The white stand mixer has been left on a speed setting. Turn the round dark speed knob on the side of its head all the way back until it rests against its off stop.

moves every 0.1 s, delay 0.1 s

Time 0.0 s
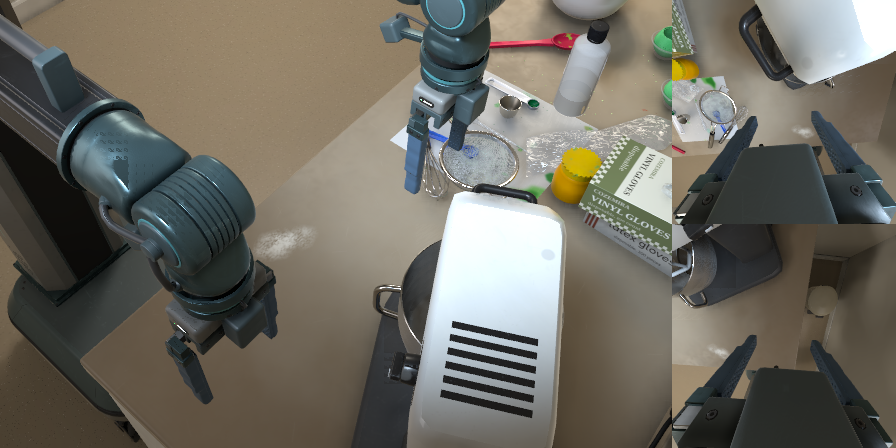C554 R477656318500600500436500423080e458593335 L532656384500600500436500423080e512593400

R499498501 L499498501
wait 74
R504498504501502497470 L497498503
R509497507502504493500 L494498505
R514496511503505489500 L491498508
R518494514504507487500 L489498509
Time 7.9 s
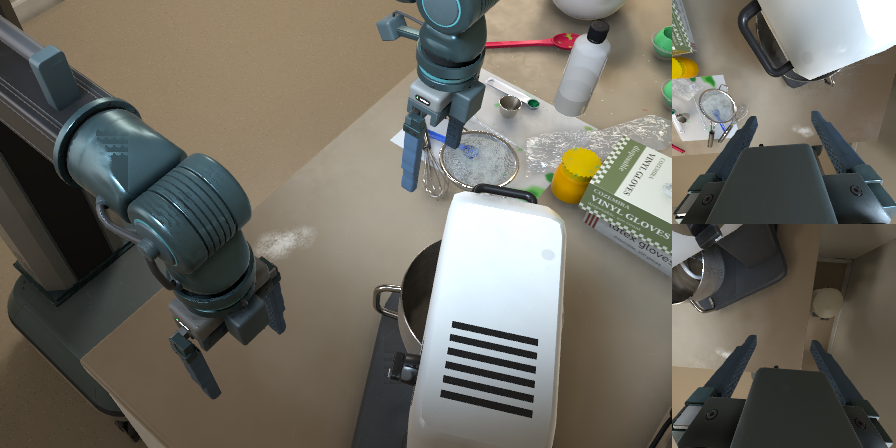C554 R480656320506600502433506426078e457593335 L531656385500600500436500423080e511593401

R521492515505508485500 L488498511
R523490514505509483500 L487498512
R524487513505510482500 L486498512
R523485512505510482500 L486498512
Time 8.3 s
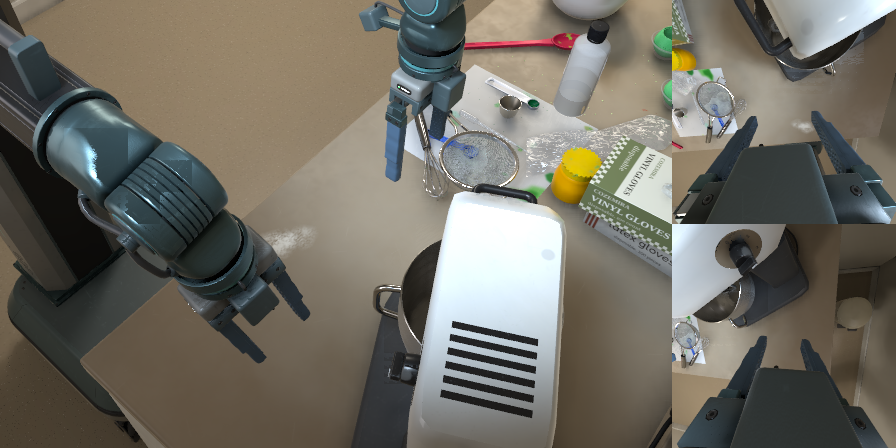C554 R490653327532594508428529437050e452593339 L525656390500600500436500423080e505593406

R522483510505509483500 L486498512
R521480509506509483500 L486498512
R520478507506509483500 L487498512
R518476505505509483500 L487498512
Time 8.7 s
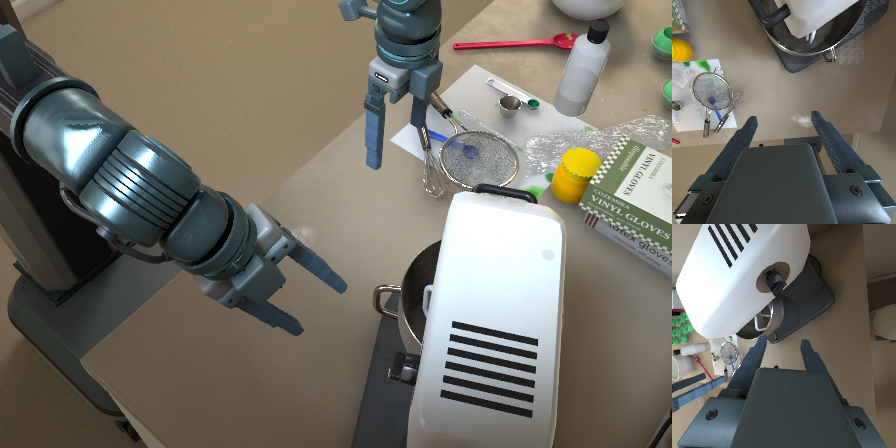C554 R499647330552585510430549448050e448593341 L520656394500600500436500423080e501593410

R517474504505509482500 L486498512
R516472503505509482500 L486498512
R514470501505509483500 L486498512
R512469500505509483500 L487498512
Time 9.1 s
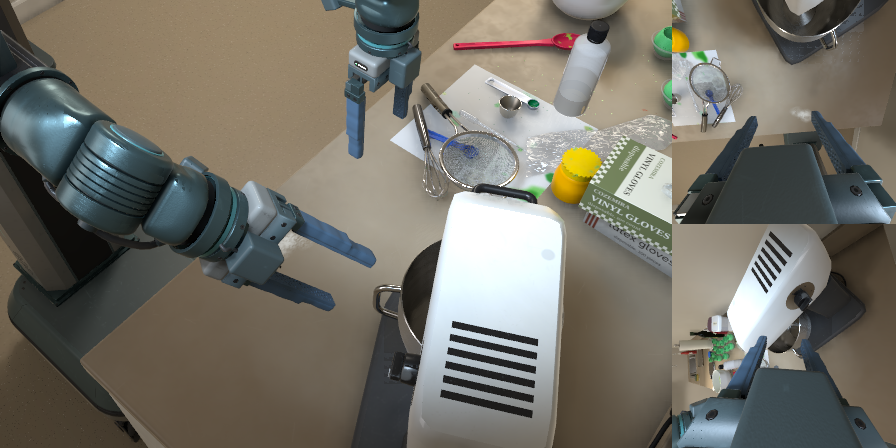C554 R507635331574566507440571464050e442593344 L514656399500600500436500423080e494593415

R510467498505510483500 L487498512
R507466498505510483500 L487498512
R505465496505509483500 L486498512
R503465495505509482500 L486499512
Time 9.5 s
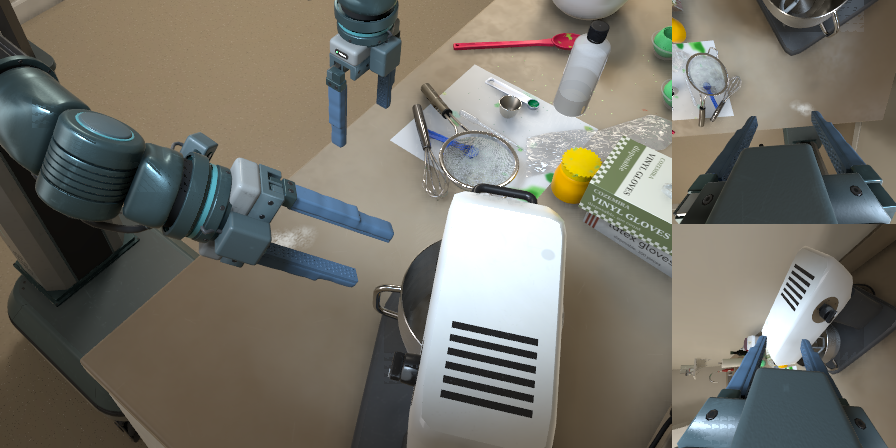C554 R510622330589546500455587478050e436593347 L509656404500600500436500423080e489593420

R500464494505509482500 L486499511
R498464493505509483500 L487498511
R495463492505509483500 L486498512
R493463491505509483500 L487498512
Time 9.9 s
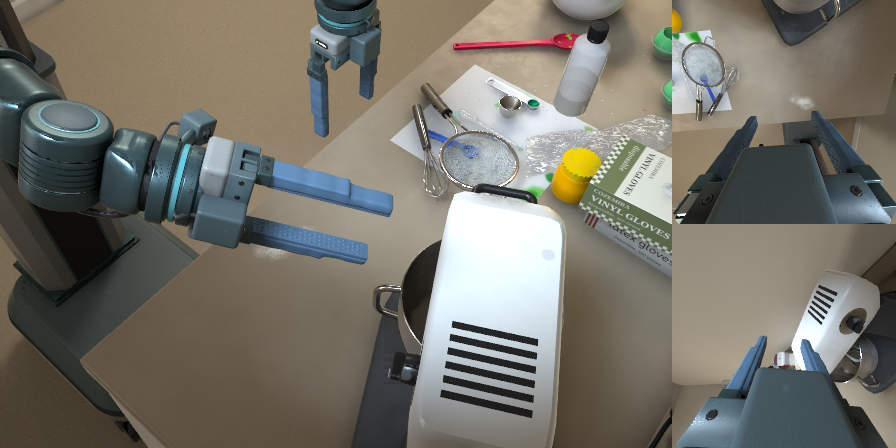C554 R510608327597524491475596490050e431593350 L503656408500600500436500423080e483593424

R491464491505509483500 L487498512
R490467491505508485500 L488498510
R490473492504507487500 L490498509
R491481494502505491500 L493499506
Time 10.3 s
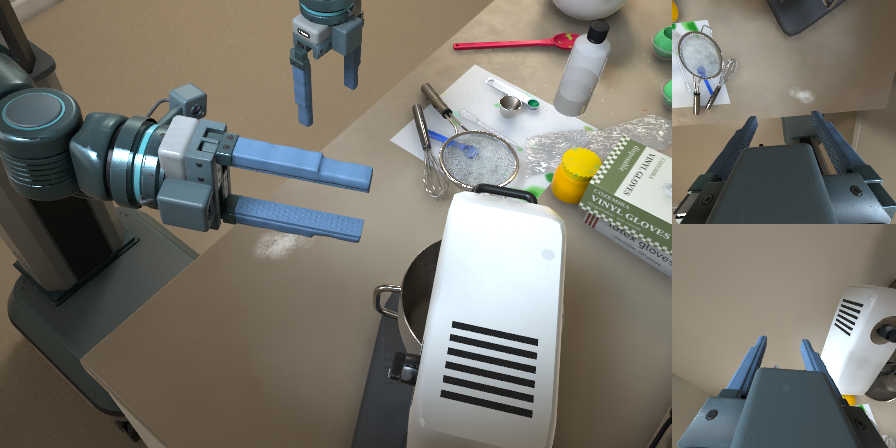C554 R507596322598504480496600499050e427593352 L498656412500600500436500423080e479593428

R494489498501503495500 L496499504
hold
R500497501
hold
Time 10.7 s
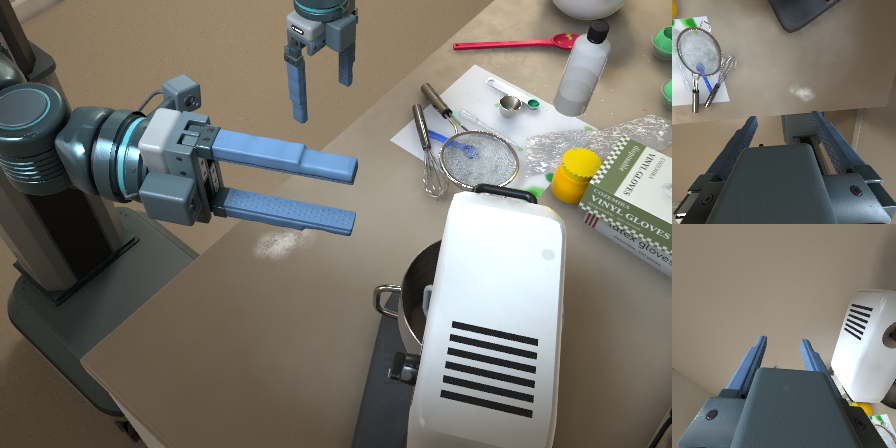C554 R505594322597500477500600500050e426593353 L498656413500600500436500423080e478593429

R499498501
hold
hold
hold
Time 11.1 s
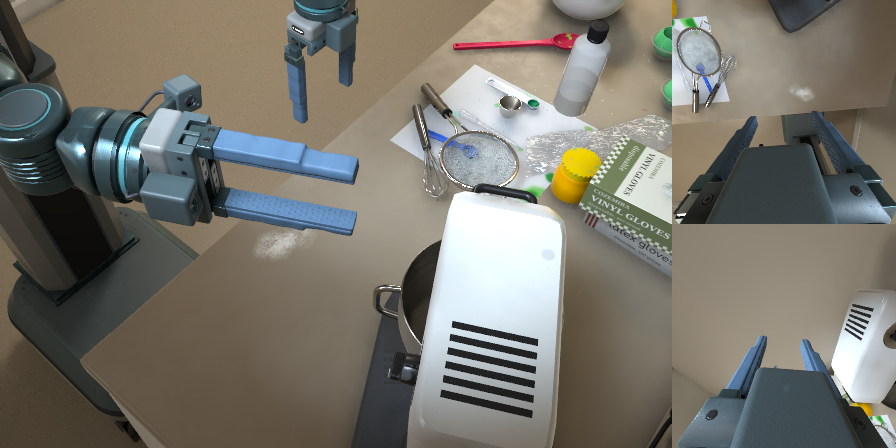C554 R505594322597500477500600500050e426593353 L498656413500600500436500423080e478593429

hold
hold
hold
hold
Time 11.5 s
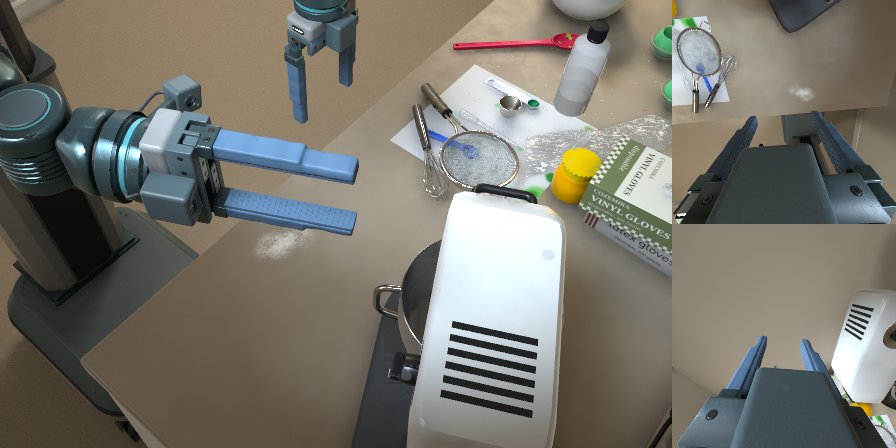C554 R505594322597500477500600500050e426593353 L498656413500600500436500423080e478593429

hold
hold
hold
hold
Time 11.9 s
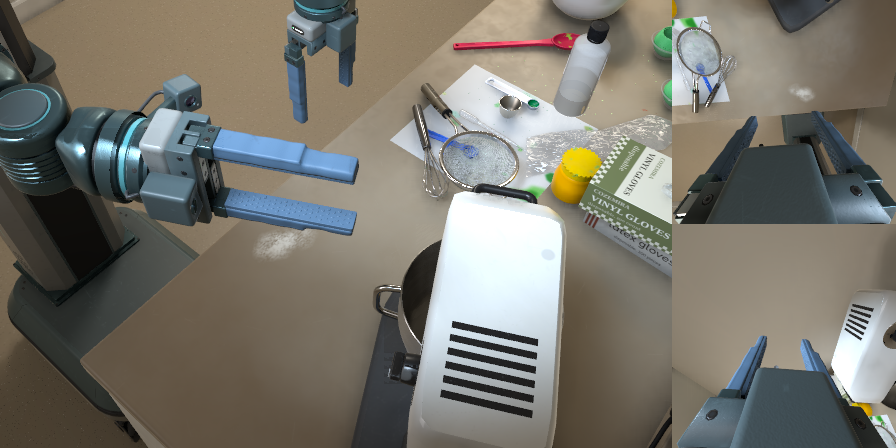C554 R505594322597500477500600500050e426593353 L498656413500600500436500423080e478593429

hold
hold
hold
hold
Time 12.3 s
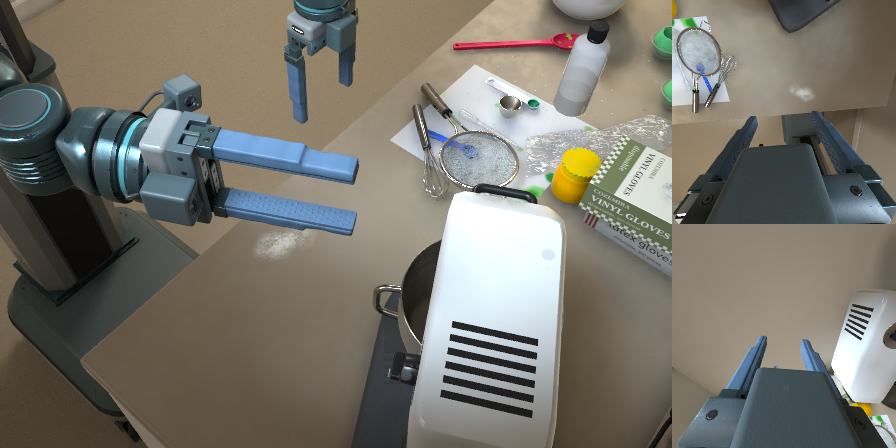C554 R505594322597500477500600500050e426593353 L498656413500600500436500423080e478593429

hold
R499500501 L499500501
R499503501e500506499 L499504501e500506500
R499508501e500511499 L499509500e500511500
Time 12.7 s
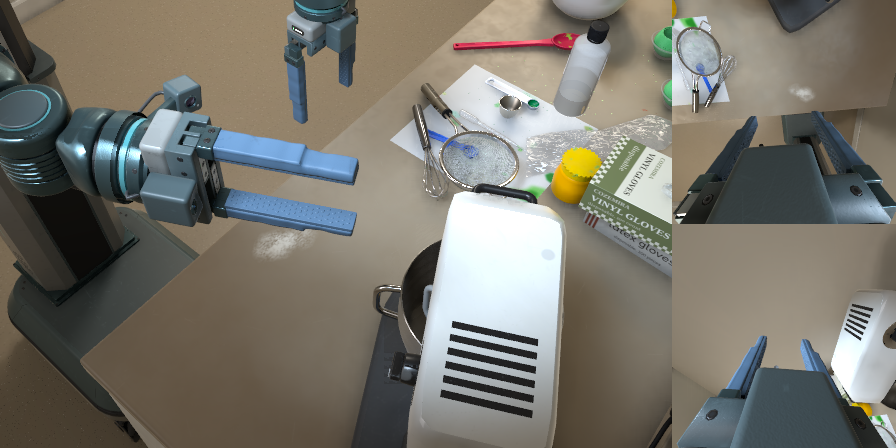C554 R505595322597500477500600500050e426594353 L498657413500600500436500423080e478594429

R499514501e500516499 L500514500e500516499
R499518501e500520499 L499519501e500520500
R499522501e500522499 L499523501e500522500
R499526501e500523499 L499526501e500523500
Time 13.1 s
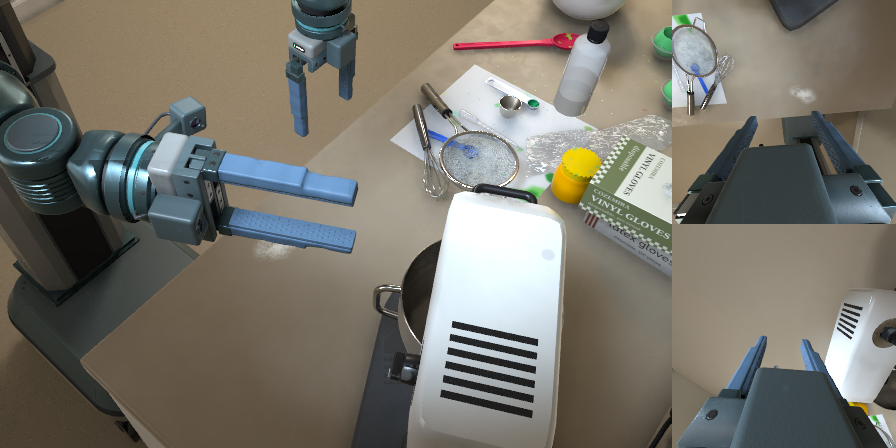C554 R505601322597500477500600500050e426599353 L498663413500600500436500423080e478599429

R499527501e500523499 L499527501e501523500
R499525501e500523499 L499527501e500523500
R499524501e500523499 L499528501e500523500
R499524501e500523499 L500527500e501523499
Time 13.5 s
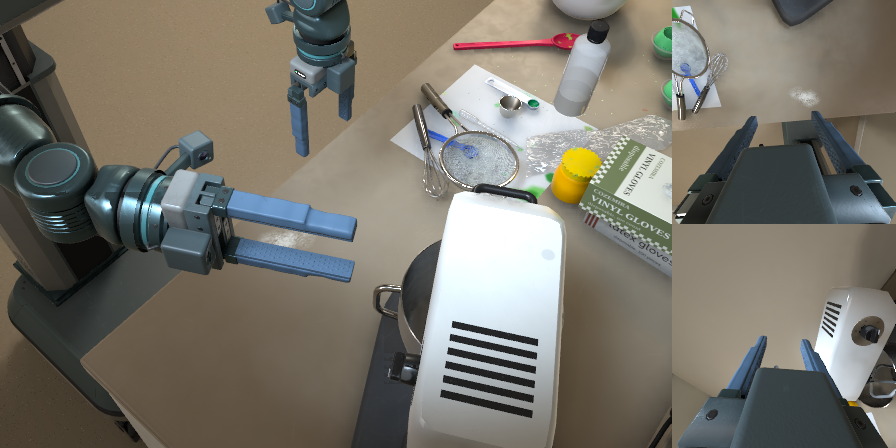C554 R505612322597502478498600500050e426609353 L498674413500600500436500423080e478609429

R499523501e500523499 L500528500e501523499
R499524501e500523499 L499529501e500523500
R499525501e500523499 L499529501e500523500
R499524501e500523499 L499528501e500523500
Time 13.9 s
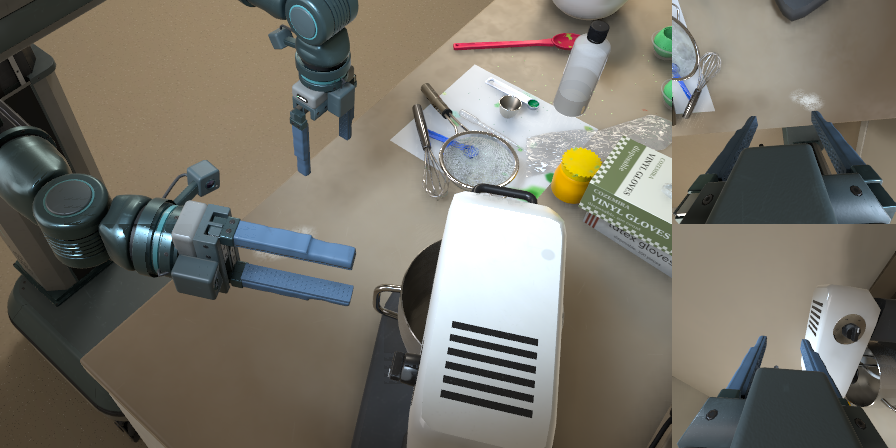C554 R505624322597502478498600501050e426622353 L498685413500600500436500423080e478622429

R499523501e500523499 L499528501e500523500
R499523501e500523499 L499528501e500523500
R499523501e500523499 L499527500e500523500
R499524501e500523499 L499528500e500523499
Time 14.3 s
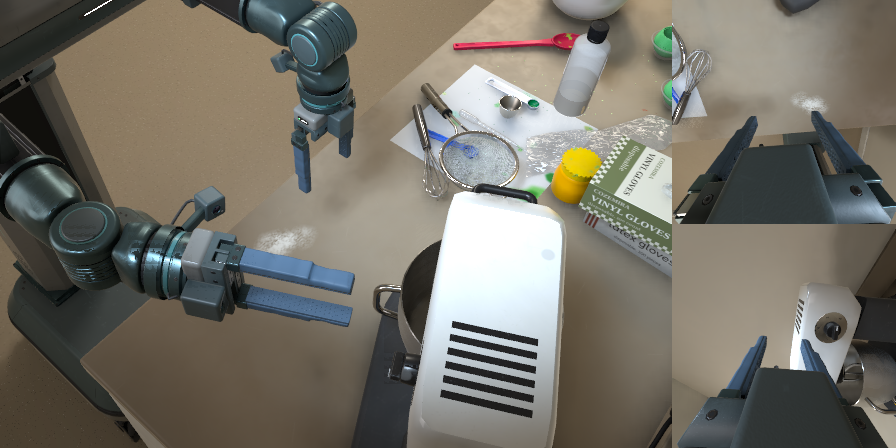C554 R505633322597502478498600500050e426632353 L498695413500600500436500423080e478632429

R499524501e500523499 L499528501e500523500
R499523501e501523499 L500528501e500523500
R499523501e501523499 L500527501e501523500
R499523500e501523499 L499528500e500523500
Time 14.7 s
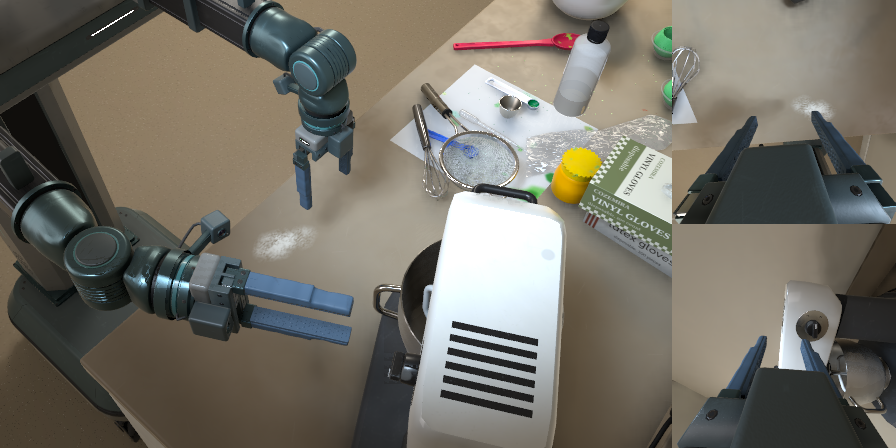C554 R505642322597502477498600500050e426639353 L498704413500600500436500423080e478639429

R499523500e501523499 L499528501e500523500
R499522501e501523499 L499526501e500523500
R499519501e500523499 L499524501e500523500
R500514501e501520499 L499518500e500520500
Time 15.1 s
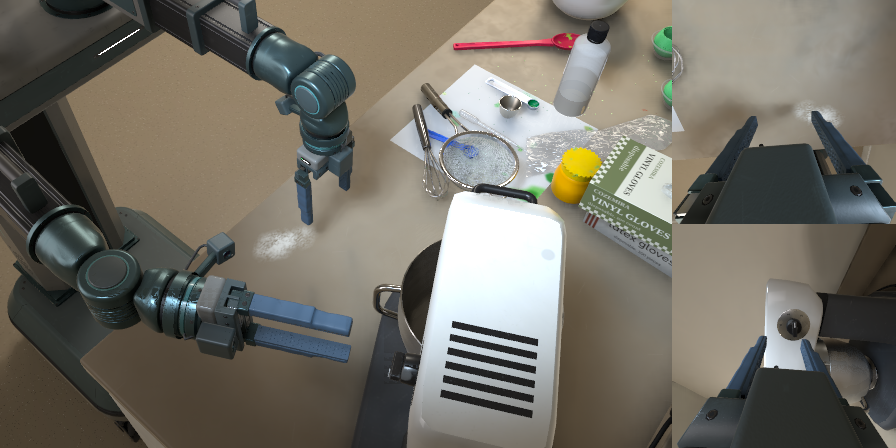C554 R505653322597501477499600500050e426652353 L498715413500600500436500423080e478652429

R500509501e501513499 L499511500e500513500
R499503501e500505499 L500504501e500505500
hold
hold
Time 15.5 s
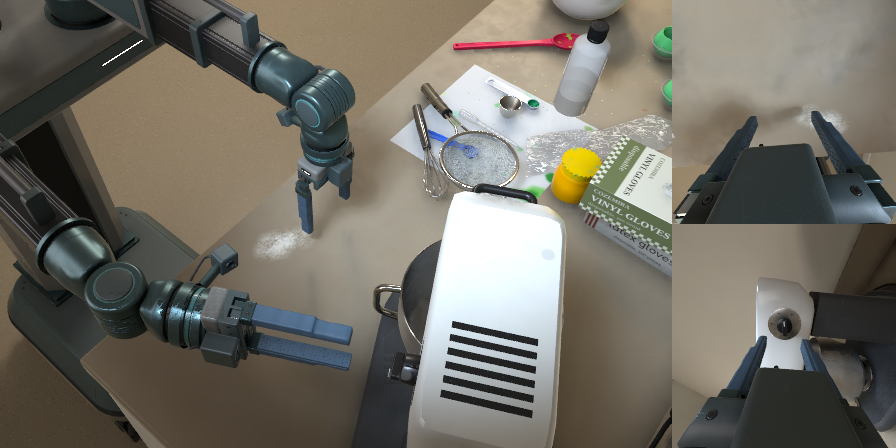C554 R505656322597500477500600500050e426655353 L498718413500600500436500423080e478655429

L499498500
hold
hold
hold
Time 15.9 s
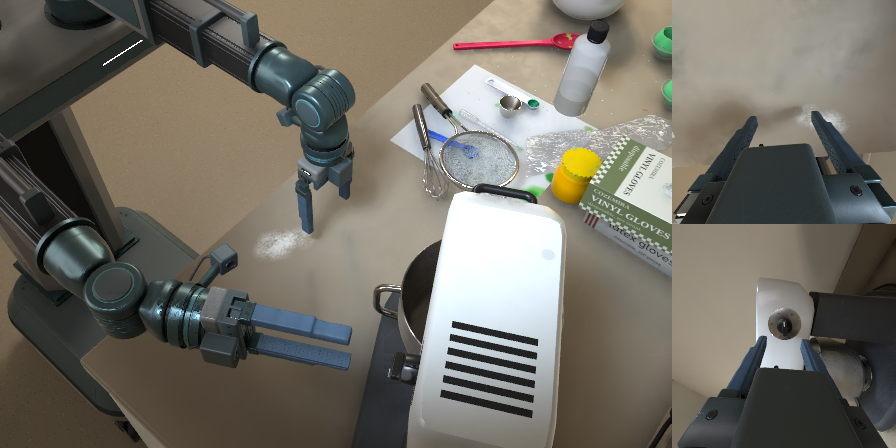C554 R505656322597500477500600500050e426655353 L498718413500600500436500423080e478655429

hold
hold
hold
hold
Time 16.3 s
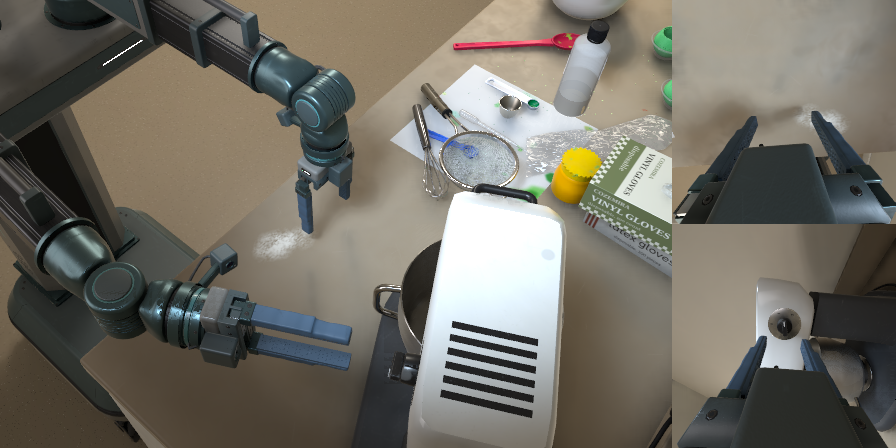C554 R505656322597500477500600500050e426655353 L498718413500600500436500423080e478655429

hold
hold
hold
R504498499
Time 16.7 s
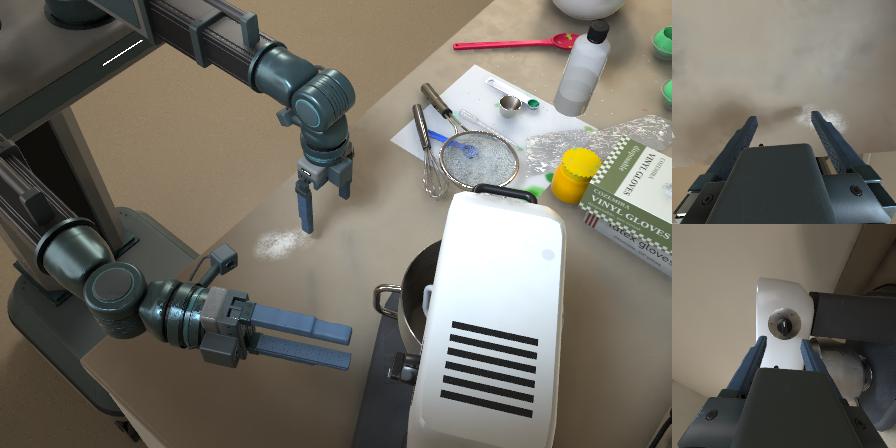C554 R505656322597500477500600500050e426655353 L498718413500600500436500423080e478655429

R510499496
R517499493
R520499492
R521499493
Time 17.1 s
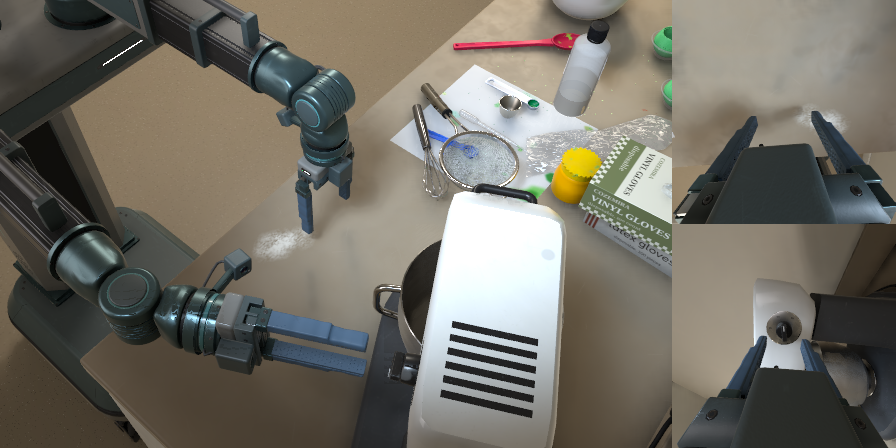C554 R512656319597500477500600500050e433655350 L498718413500600500436500423080e478655429

R521498494
R517498495
R513498496
R508498498
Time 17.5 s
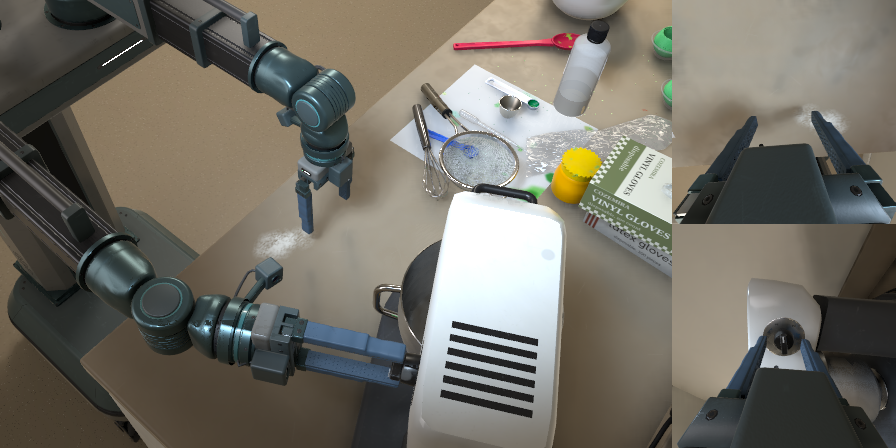C554 R520656317597500477500600500050e440655347 L498718413500600500436500423080e478655429

R505498500
hold
hold
hold
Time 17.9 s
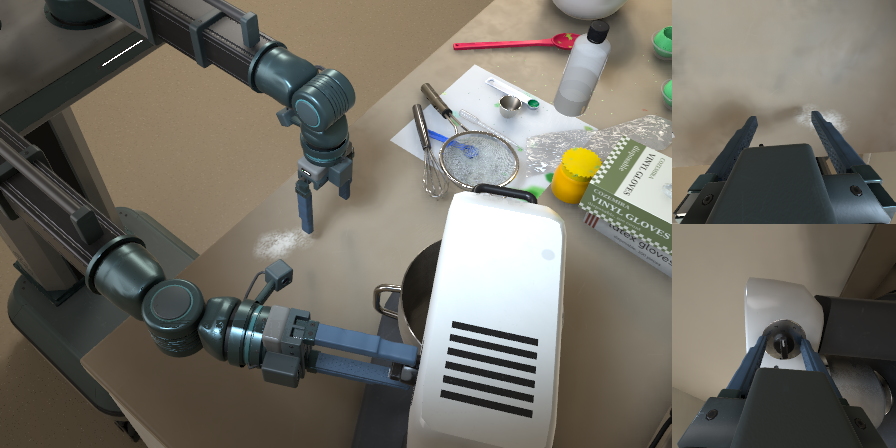C554 R521656316597500477500600500050e441655347 L498718413500600500436500423080e478655429

hold
hold
hold
hold
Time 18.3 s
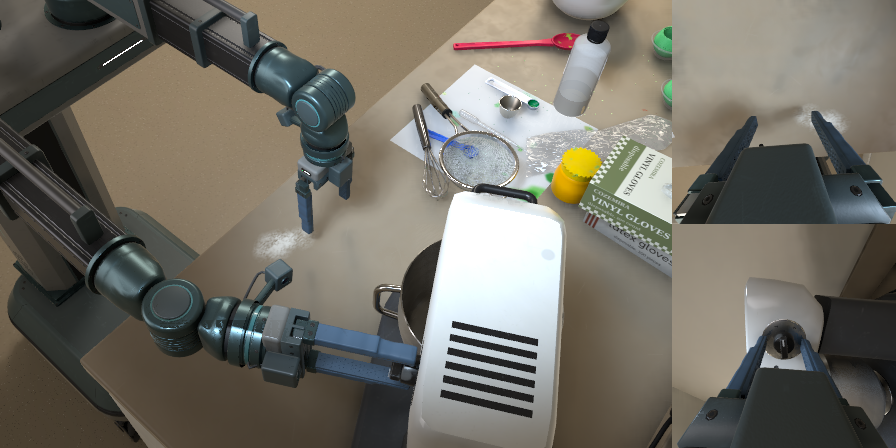C554 R521656316597500477500600500050e441655347 L498718413500600500436500423080e478655429

hold
R499498501500500500460
R499498501500500500460
R499498501500500500460
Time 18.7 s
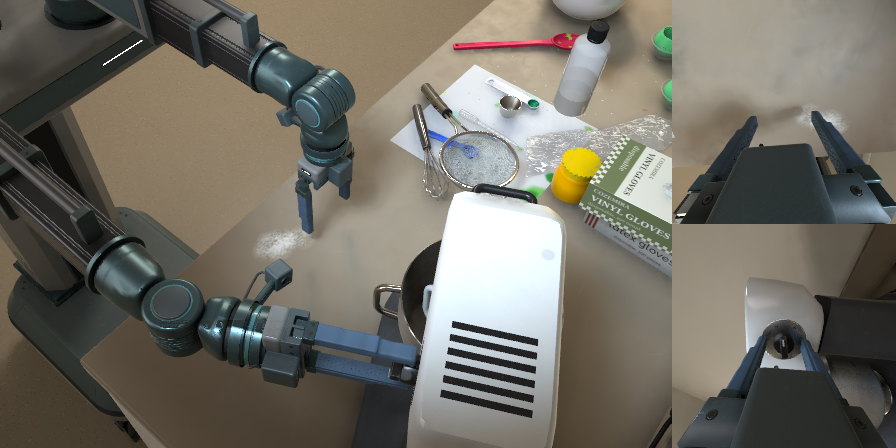C554 R521656317597500477500600500050e441655347 L498718413500600500436500423080e478655429

hold
R499498501500500500460
R499498501500500500490
R499498501498500500490
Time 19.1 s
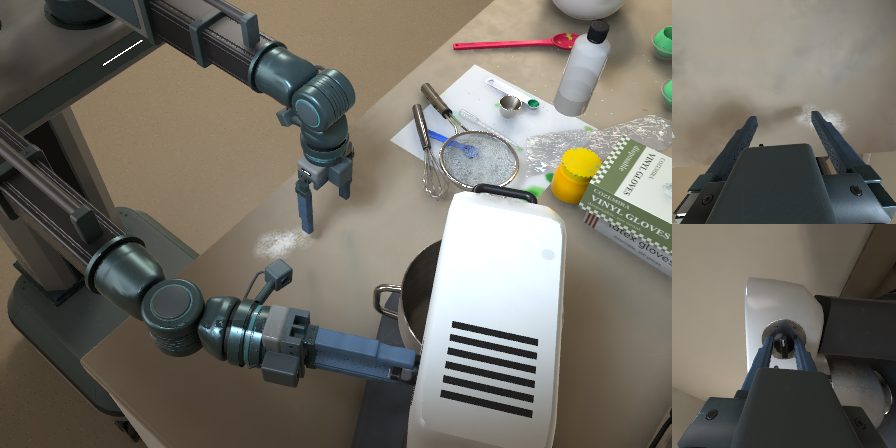C554 R521656317597500477500600500031e441655347 L498718413500600500436500423080e478655429

R499498501491500502490
R499498501482500504500
R499498501475500506500
R499498501471500507500
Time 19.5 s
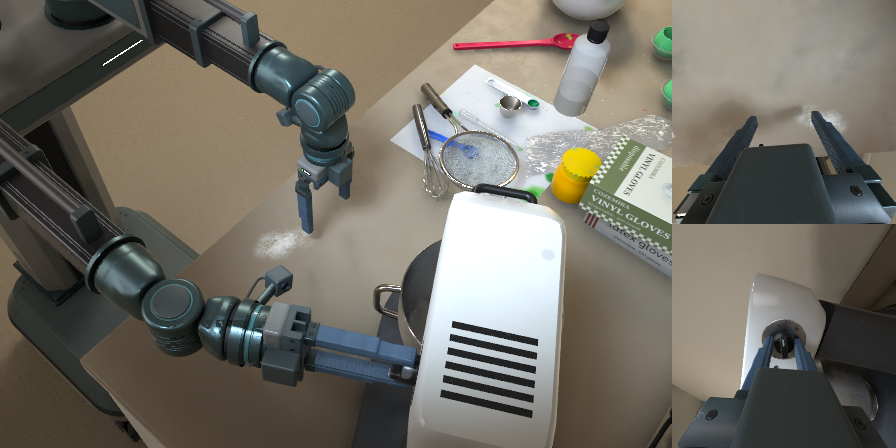C554 R521656317597501477494597478031e441655347 L498718413500600500436500423080e478655429

R499498501468500508500
R499498501468500508500
R499498501468499508500
R499498501467499508500
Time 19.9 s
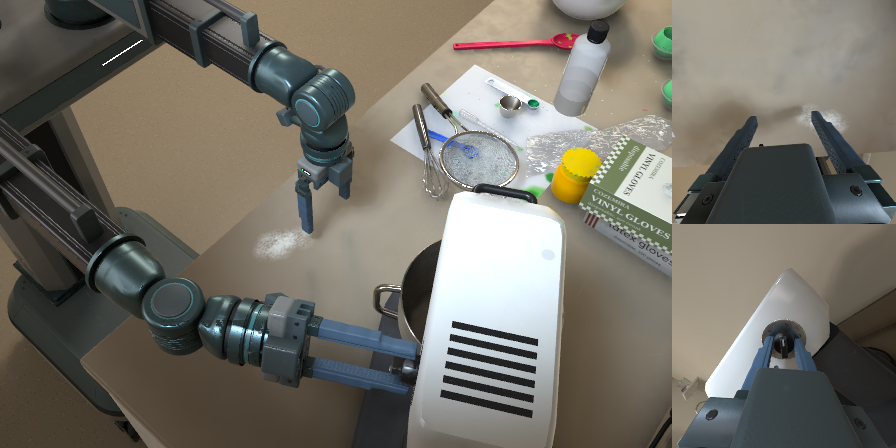C554 R521656317597501477485577438031e441655348 L498718413500600500436500423080e478655429

R499498501468499508500
R499498501468499508500
R499498501470499507500
R499498501474499506500
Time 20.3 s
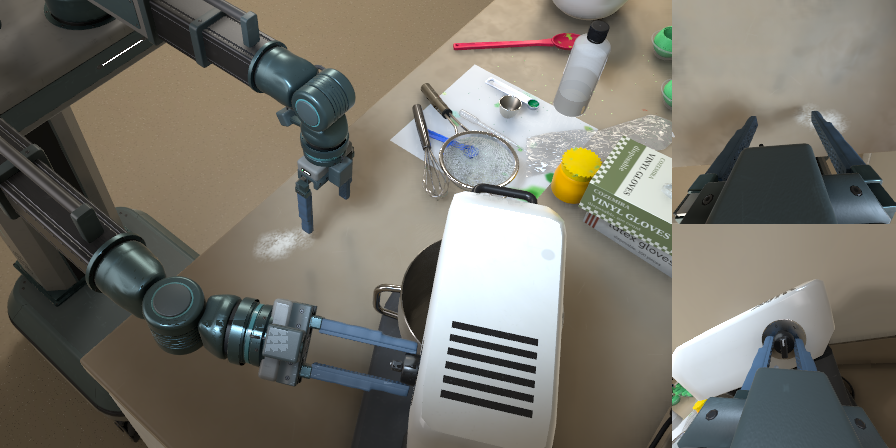C554 R521656316597501476478540411031e441655348 L498718413500600500436500423080e478655429

R499498501480499505500
R499497501484499504500
R499497501488499503500
R499497501492499502500
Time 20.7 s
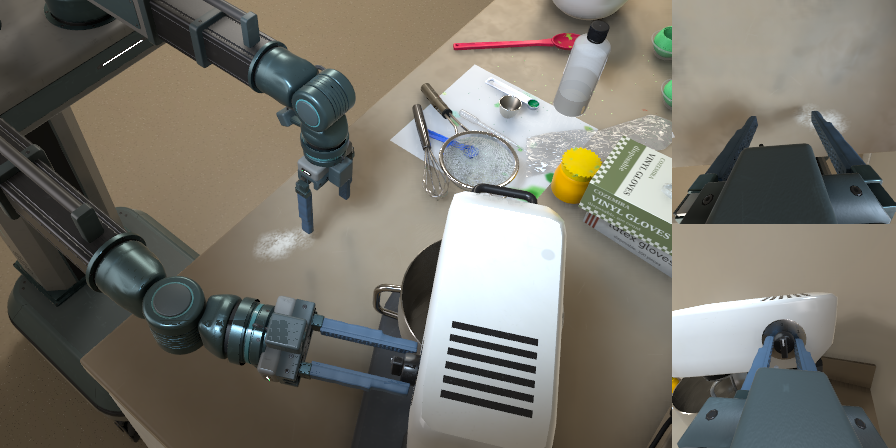C554 R521656316597500476477517404031e441655348 L498718413500600500436500423080e478655429

R499497501495499501500
hold
R499497501
hold
hold
R499497501497500501520
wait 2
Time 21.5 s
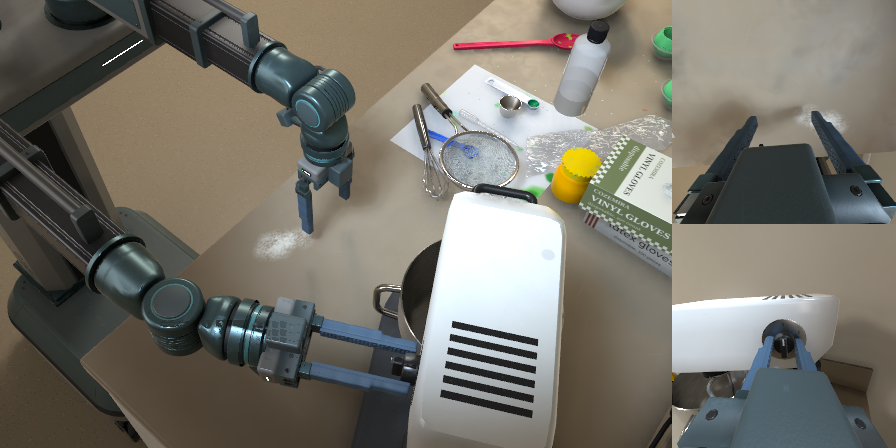C554 R521656316597500477477515404031e441655348 L498718413500600500436500423080e478655429

hold
hold
hold
R499498501499500500500
R495498502
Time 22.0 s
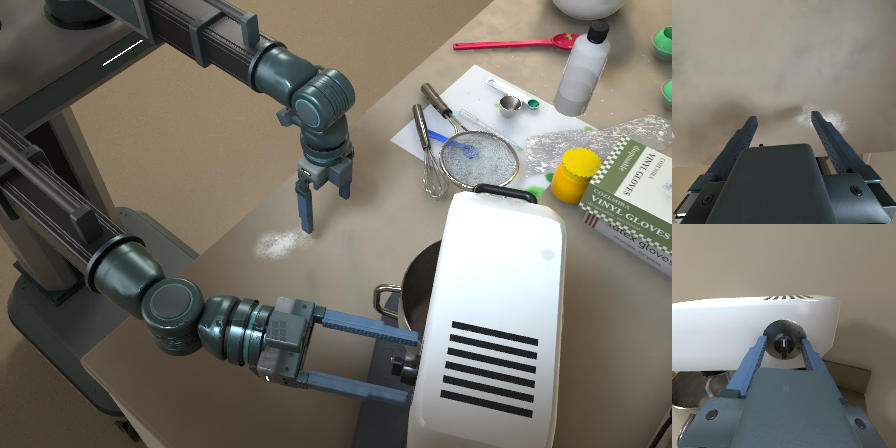C554 R521656317597500477477513403051e441655347 L498718413500600500436500423080e478655429

R489498503
R480498505
R472498507
R468498509
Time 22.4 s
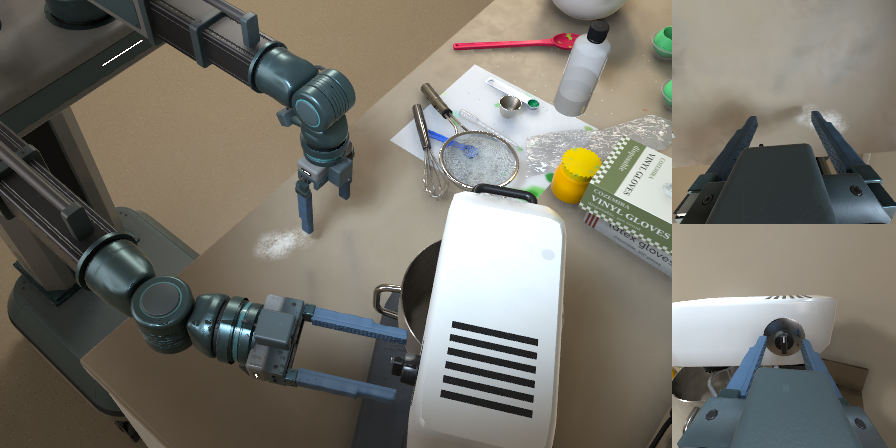C554 R517656317597500477477512403051e437655349 L498718413500600500436500423080e478655429

R467498509
R473498508
R480498506
R489499504
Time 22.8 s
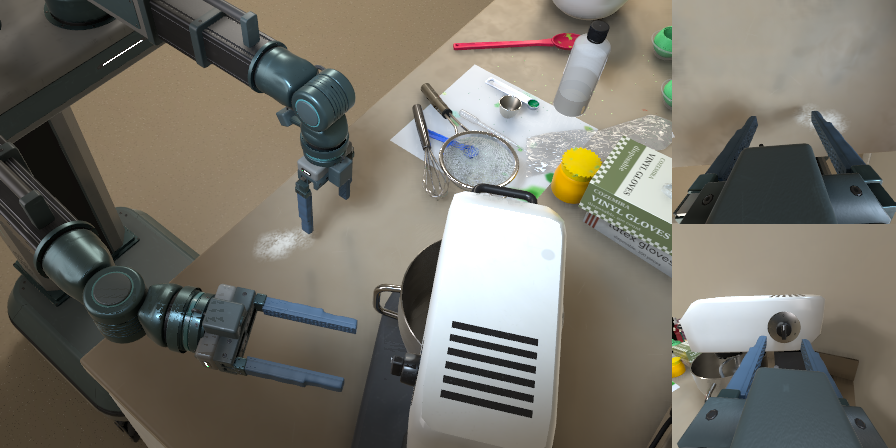C554 R503656321597500477477512403051e424655353 L498718413500600500436500423080e478655429

R495499502
hold
hold
hold
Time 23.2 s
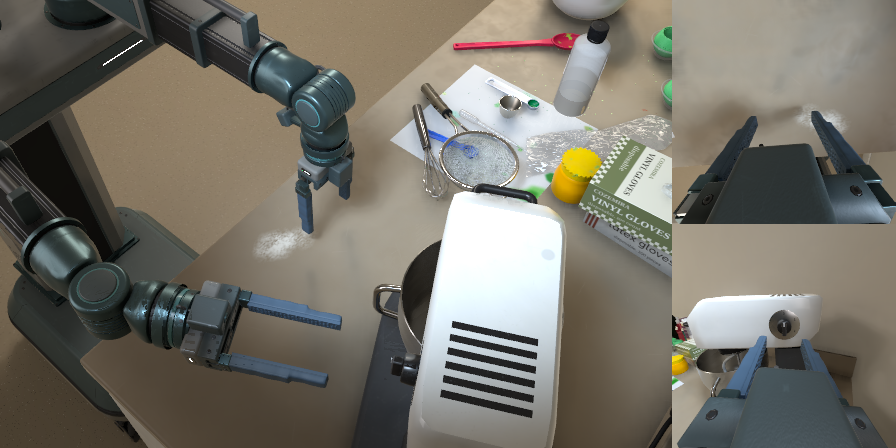C554 R501656321597500477477512403051e423655353 L498718413500600500436500423080e478655429

hold
hold
hold
hold
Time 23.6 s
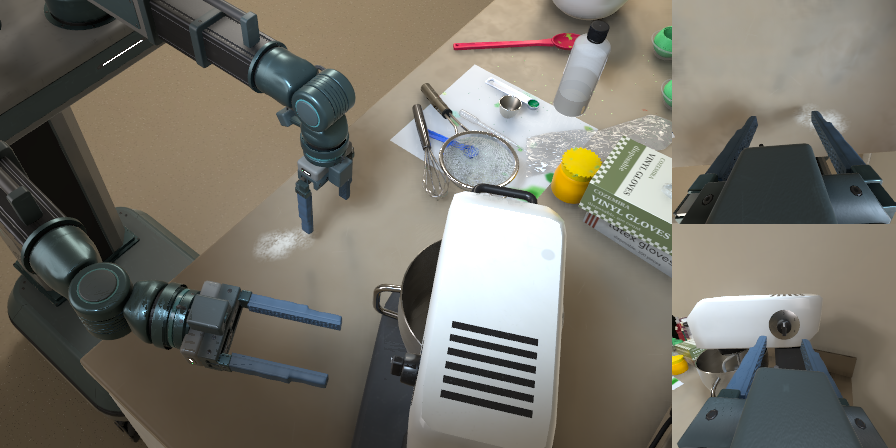C554 R501656321597500477477512403051e423655353 L498718413500600500436500423080e478655429

hold
hold
hold
hold
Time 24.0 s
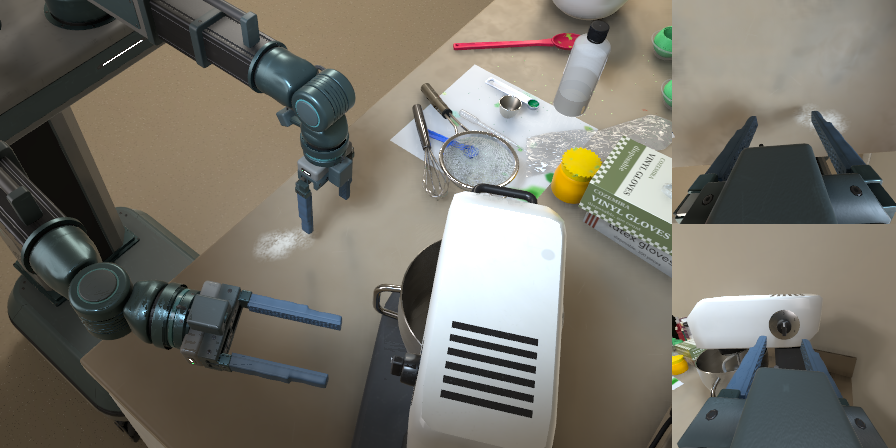C554 R501656321597500477477512403051e423655353 L498718413500600500436500423080e478655429

done
